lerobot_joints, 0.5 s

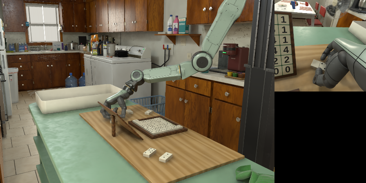R joints 21 18 63 34 -49 -13, 686 -89 22, 10 43 -90, 97 -25 -1, 17, tips 22 31 129, 23 81 130, 8 53 90, -13 49 80. Torso joints 823. Camera 816 1125 446, -20 -95 -22, -98 21 0
{"j1.pos": 20.8, "j2.pos": 17.9, "j3.pos": 62.8, "j4.pos": 33.7, "j5.pos": -48.6, "j6.pos": -12.7, "grip.pos": 15, "thumb_x.pos": 22.0, "thumb_y.pos": 31.0, "thumb_z.pos": 128.8, "index_x.pos": 23.1, "index_y.pos": 81.0, "index_z.pos": 130.3, "middle_x.pos": 8.2, "middle_y.pos": 52.7, "middle_z.pos": 89.6, "ring_x.pos": -13.3, "ring_y.pos": 48.8, "ring_z.pos": 79.5, "t1.pos": 823.3}

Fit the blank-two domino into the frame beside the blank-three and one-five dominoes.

{"j1.pos": 20.8, "j2.pos": 17.9, "j3.pos": 62.5, "j4.pos": 33.8, "j5.pos": -48.2, "j6.pos": -12.8, "grip.pos": 9, "thumb_x.pos": 22.0, "thumb_y.pos": 36.0, "thumb_z.pos": 128.8, "index_x.pos": 23.1, "index_y.pos": 76.0, "index_z.pos": 130.3, "middle_x.pos": 8.2, "middle_y.pos": 52.8, "middle_z.pos": 89.0, "ring_x.pos": -13.3, "ring_y.pos": 49.1, "ring_z.pos": 79.1, "t1.pos": 823.3}
